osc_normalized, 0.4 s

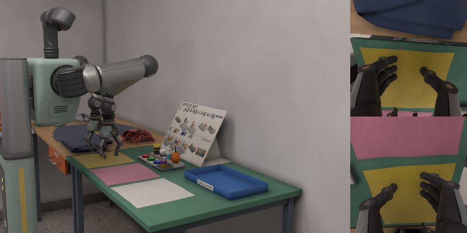R 324 39 51, 1 0 -100, -100 1 -1, 49, tips 0 -34 145, 23 33 147, 0 33 146, -23 33 147. L 322 220 48, 1 0 -100, 100 0 1, 50, tips 0 35 145, 23 -32 146, 0 -33 146, -23 -33 146. Base. Camera -375 -1784 566, 50 85 -17, 86 -51 0

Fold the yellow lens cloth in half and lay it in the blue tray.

[0.002, 0.000, -0.007, 0.000, 0.000, 0.000, 0.21, 0.000, 0.000, 0.000, 0.000, 0.000, 0.000, 0.000, 0.000, 0.000, 0.000, 0.000, 0.000, -0.003, 0.001, 0.000, 0.000, 0.000, 0.000, 0.20, 0.000, 0.000, 0.000, 0.000, 0.000, 0.000, 0.000, 0.000, 0.000, 0.000, 0.000, 0.000, 0.000, 0.000, 0.000]
